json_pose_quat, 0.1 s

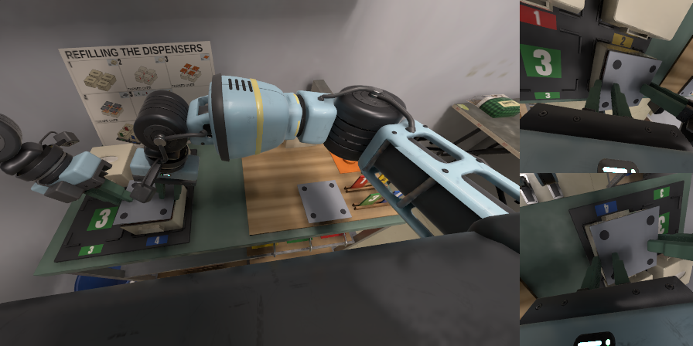R 410 176 935, -4 35 -94, 2 94 35, 21. L 410 281 939, -4 -34 -94, 2 -94 34, 19. Base. Head -8 55. Camera 184 -9 1302, 57 -8 -82, -14 -99 0
{"right": {"position": [0.410, 0.176, 0.935], "rotation": [0.022, -0.005, -0.984, -0.177], "gripper": 0.021}, "left": {"position": [0.410, 0.281, 0.939], "rotation": [0.174, 0.984, 0.007, -0.022], "gripper": 0.019}, "base": [0.000, 0.000, 0.000], "head": [-0.138, 0.958]}

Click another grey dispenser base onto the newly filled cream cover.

{"right": {"position": [0.411, 0.178, 0.933], "rotation": [0.013, -0.004, -0.985, -0.174], "gripper": 0.020}, "left": {"position": [0.411, 0.276, 0.935], "rotation": [0.190, 0.982, 0.005, -0.014], "gripper": 0.018}}
